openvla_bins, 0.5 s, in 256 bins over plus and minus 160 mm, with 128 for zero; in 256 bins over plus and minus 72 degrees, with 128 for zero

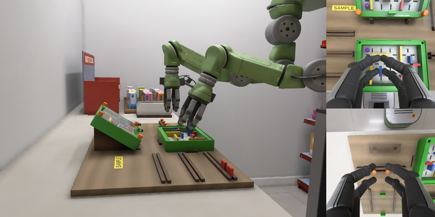R 35 -3 1184, -2 99 15, 15 15 -98, 20, tips 18 -18 147, 18 18 147, -18 18 147, -18 -18 146. L 78 51 917, -44 89 7, -13 -15 98, 0, tips 18 6 146, 18 -7 146, -18 -9 147, -18 10 147. Base. Camera 277, 2 -99 -15

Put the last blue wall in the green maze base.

128 128 128 128 128 128 40 128 128 128 128 128 128 128 128 128 128 128 128 128 138 132 128 126 128 0 128 128 128 128 128 128 128 128 128 128 128 128 128 128 128
